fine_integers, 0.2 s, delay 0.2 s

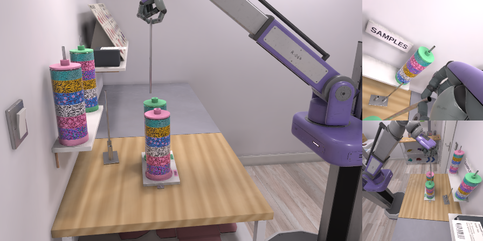R 706 -118 530, 1 0 -100, 93 -36 1, 0, tips 17 38 104, 19 56 103, 7 32 70, -8 29 65, -17 31 57. Base. Camera 778 1098 611, -14 -93 -34, -99 15 0
70597,-11824,52952,25821,17782,52,0,1734,3797,10359,1929,5556,10316,681,3229,6982,-786,2860,6492,-1665,3101,5652,0,0,0

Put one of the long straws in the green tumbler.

69184,-11028,52416,25815,17790,51,0,1859,4299,10102,2042,5003,10012,678,3235,6980,-815,2804,6419,-1649,3102,5786,-2,-15,0
